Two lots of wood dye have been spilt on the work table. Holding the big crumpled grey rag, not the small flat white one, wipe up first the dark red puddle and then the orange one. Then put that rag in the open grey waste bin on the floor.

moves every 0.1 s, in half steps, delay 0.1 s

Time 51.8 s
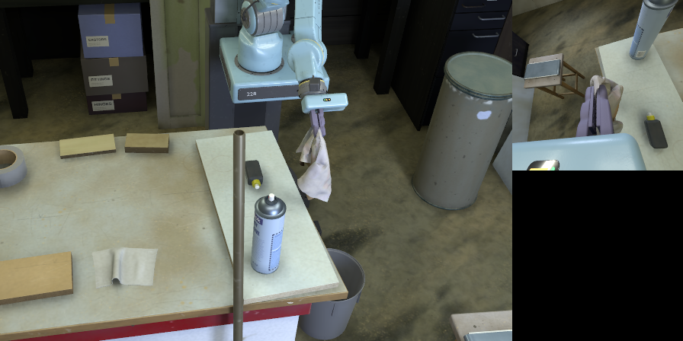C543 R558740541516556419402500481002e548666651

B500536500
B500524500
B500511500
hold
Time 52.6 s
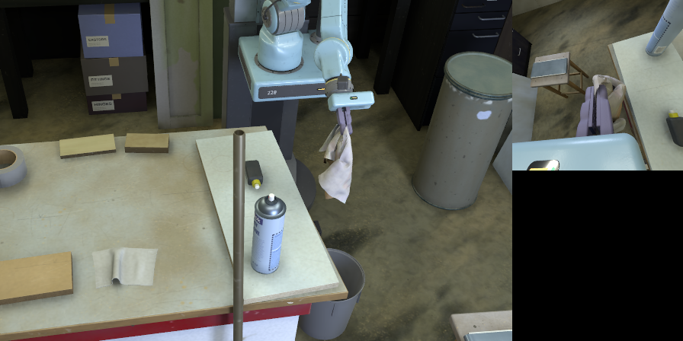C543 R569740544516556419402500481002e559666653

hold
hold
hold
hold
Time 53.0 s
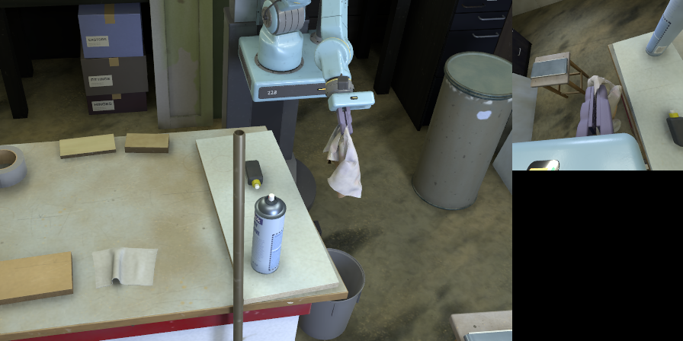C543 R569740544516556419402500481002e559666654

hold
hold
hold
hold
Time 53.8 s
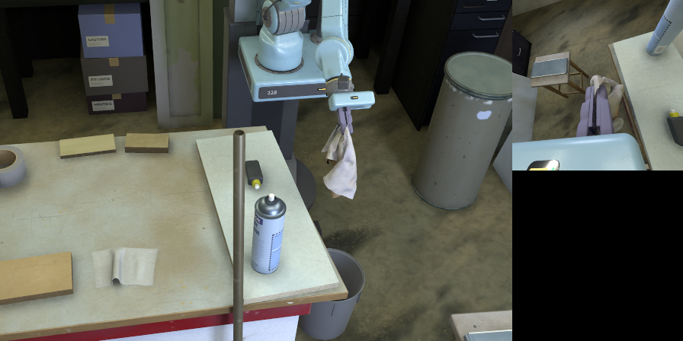C543 R571740546518557419402500478002e559666655

R539536559507480504500
R544564564507480504500
R540584557507480504500
R531594551505482503500
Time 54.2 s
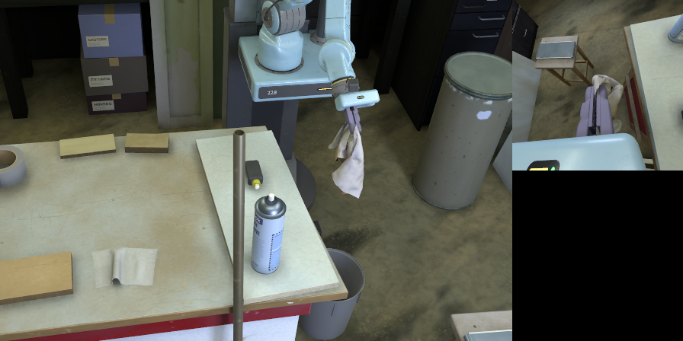C543 R580752558528561426407499464002e564666657

R522600545505484503500
R520602541505484503500
R519602538505486503500
R517602538504488503500
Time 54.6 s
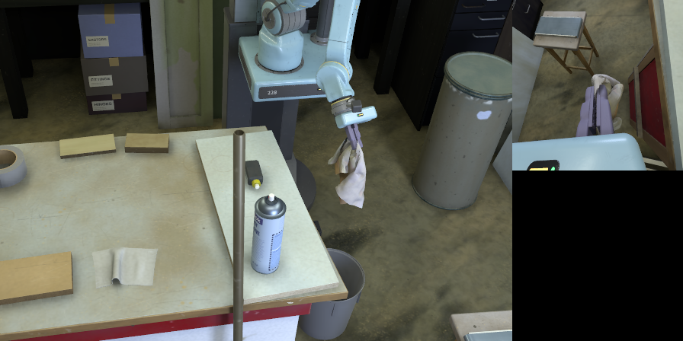C543 R584774568534565432411498454002e574675650

R517604538504488503500
R517604538504488501500
R519602538506486501500
R519602538505486503500
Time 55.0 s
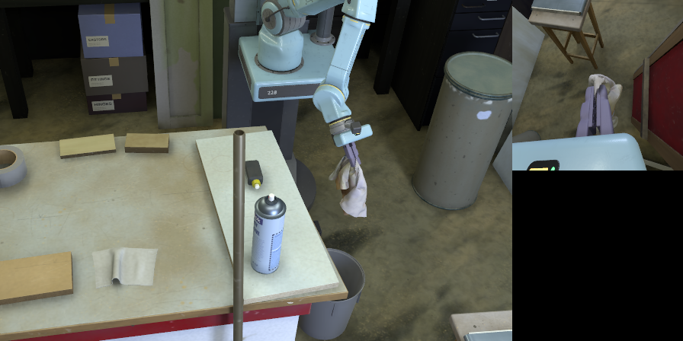C543 R588797576539567437416499446002e584689640

R517602538504486503500
R517602538504488503500
R517604540505488503500
R517602538504488501500
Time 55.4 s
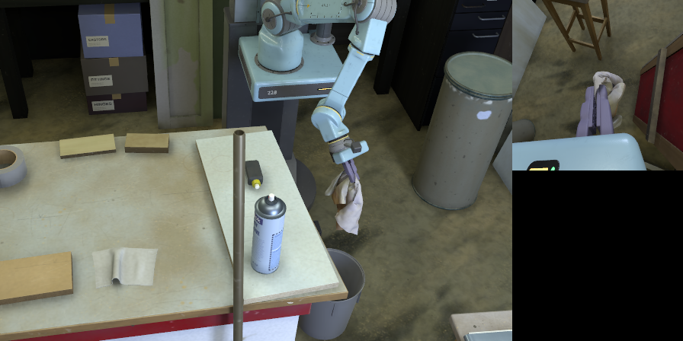C543 R591819584543570443421498438002e592707633

R517600538504486501500
R517598538504486503500
R515592536504488503500
R514582531504490501500
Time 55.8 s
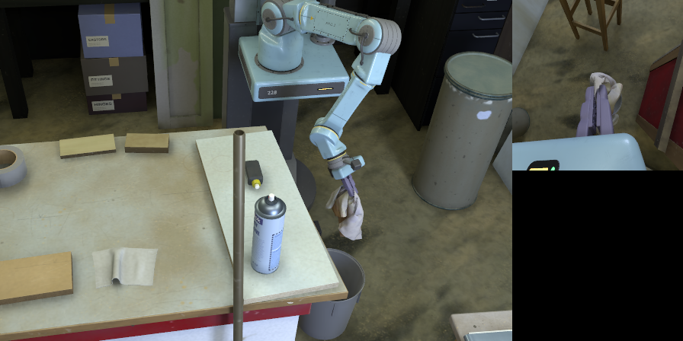C543 R595840592547572450428499431002e598728629

R508554520504494501500
R506528511
R503510507500498500500
hold
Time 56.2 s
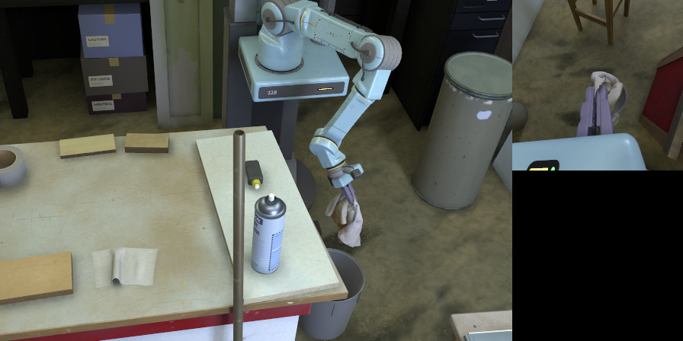C543 R596848596549573452430500429002e600735628

R498500500
hold
hold
hold
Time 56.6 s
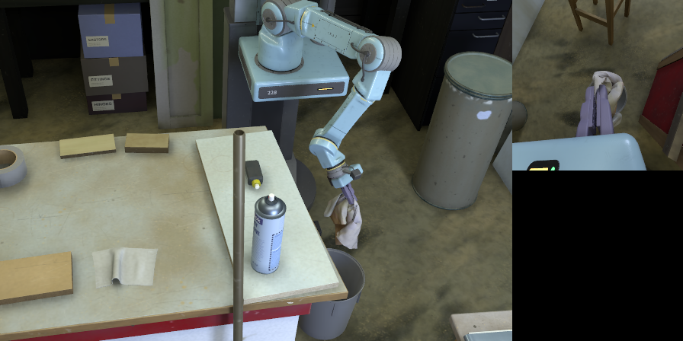C543 R596848596549573452430500429002e599735628

hold
hold
hold
R500504500
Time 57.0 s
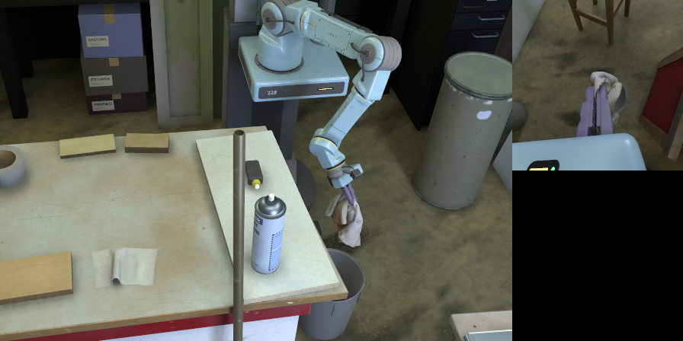C543 R596848596549573452430500429002e599735628

R500514500e496512497
R500528500e496524497
R500538500e498536500
R500546500e500544500
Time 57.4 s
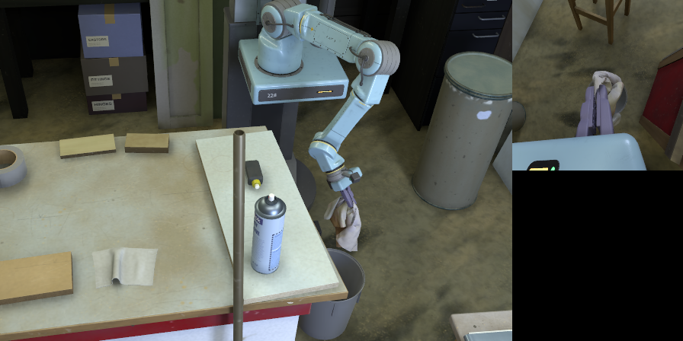C543 R596854596549573452430500429002e599741627

R500552500e500550500
R500550500e500548500
R500546500e500546500
R500542500e500542500
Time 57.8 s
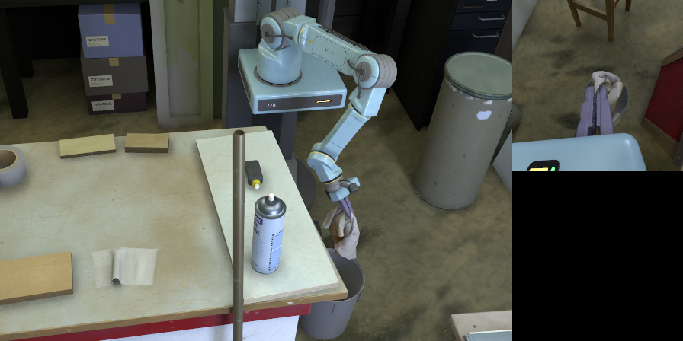C543 R596865596549573452430500429002e599752627

R500542500e500540500
R500542500e500542500
R500542500e500542500
R500542500e500540500
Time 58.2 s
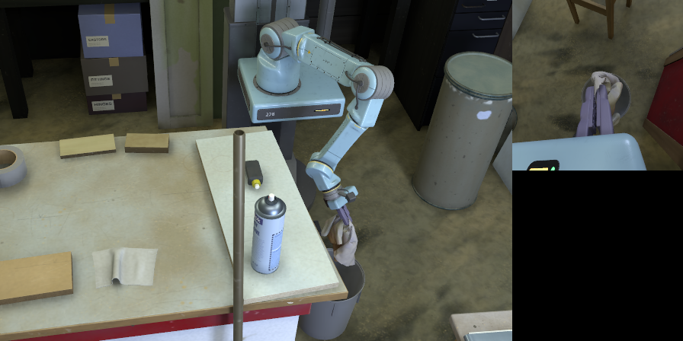C543 R596875595549573452430500429002e599761627

R500544500e500544500
R500542500e500542500
R500538500e500538500
R500538500e500536500
